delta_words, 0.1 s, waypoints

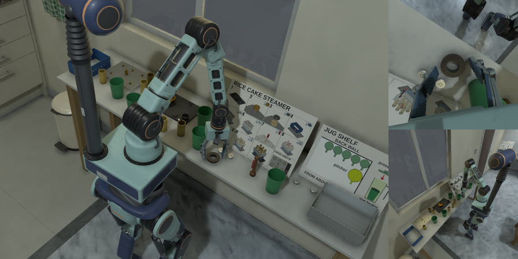R 168 1280 1189, -1 100 0, -99 -1 -16, 80. Base. Camera 1308, 4 69 72, 100 -6 0

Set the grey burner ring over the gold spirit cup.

R up 1 tipright 1 close 40 B500500500
